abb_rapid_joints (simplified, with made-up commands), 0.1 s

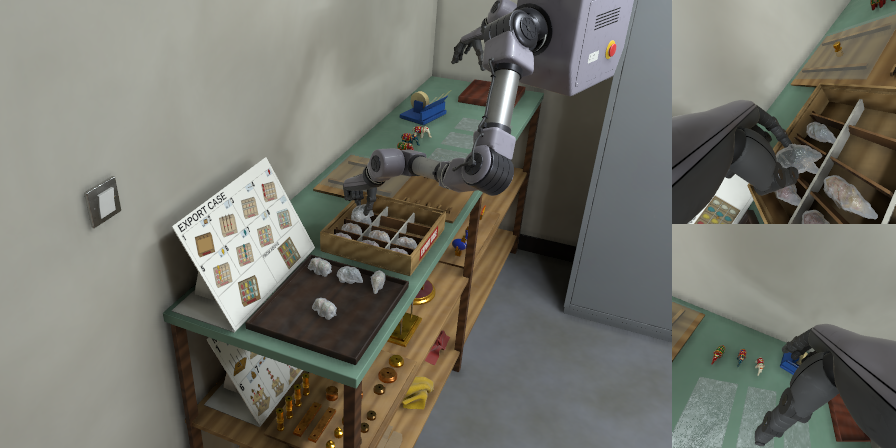R joints -47 140 122 8 -28 133, 507 -298 345, 0 0 -100, 100 0 0, 96, tips 15 -12 123, 26 105 124, 5 106 125, -16 106 122, -40 102 103. L joints -33 39 114 24 -38 13, 339 412 116, 5 1 -100, -99 13 -5, 15, tips 14 -26 124, 22 -67 125, 5 -45 62, -12 -43 56, -28 -40 51. Torso joints 670. Base. Camera -829 1655 1081, 61 -60 -51, -70 -72 0
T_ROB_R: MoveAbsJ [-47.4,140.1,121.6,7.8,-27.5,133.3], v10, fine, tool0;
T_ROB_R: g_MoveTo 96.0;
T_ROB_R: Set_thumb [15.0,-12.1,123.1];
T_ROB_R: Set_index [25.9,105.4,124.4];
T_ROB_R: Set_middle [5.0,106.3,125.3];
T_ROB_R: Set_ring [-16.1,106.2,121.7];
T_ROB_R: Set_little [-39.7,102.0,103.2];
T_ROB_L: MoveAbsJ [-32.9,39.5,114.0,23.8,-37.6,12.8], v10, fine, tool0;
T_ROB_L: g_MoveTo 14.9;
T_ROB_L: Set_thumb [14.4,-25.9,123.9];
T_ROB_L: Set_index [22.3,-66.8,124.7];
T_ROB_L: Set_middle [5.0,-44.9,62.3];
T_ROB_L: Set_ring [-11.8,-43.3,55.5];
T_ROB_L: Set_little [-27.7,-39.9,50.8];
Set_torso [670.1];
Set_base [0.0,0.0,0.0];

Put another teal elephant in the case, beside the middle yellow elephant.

T_ROB_R: MoveAbsJ [-47.4,140.0,121.6,7.8,-27.5,133.3], v10, fine, tool0;
T_ROB_R: Set_thumb [15.0,-12.0,123.1];
T_ROB_L: MoveAbsJ [-31.1,44.0,115.0,46.4,-39.3,-14.8], v1000, fine, tool0;
T_ROB_L: g_MoveTo 0.0;
T_ROB_L: Set_thumb [18.0,-47.0,117.6];
T_ROB_L: Set_index [20.4,-47.3,118.0];
T_ROB_L: Set_ring [-11.6,-43.4,55.5];
T_ROB_L: Set_little [-27.5,-40.0,50.7];
